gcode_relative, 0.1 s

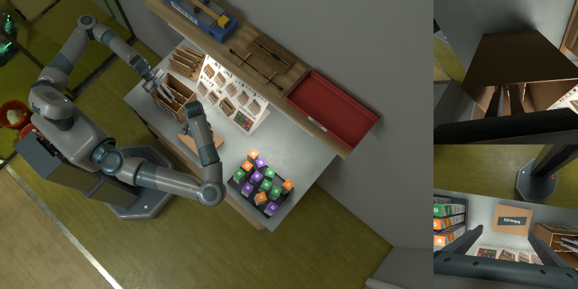R 443 -361 258, 0 0 -100, 0 100 0, 128. L 495 -73 123, 4 -61 -79, 99 11 -3, 16. Base. Camera 181 -809 1723, 17 22 -96, 67 -74 -5

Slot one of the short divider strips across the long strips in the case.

T2 G91 G1 X0.0 Y0.0 Z18.0
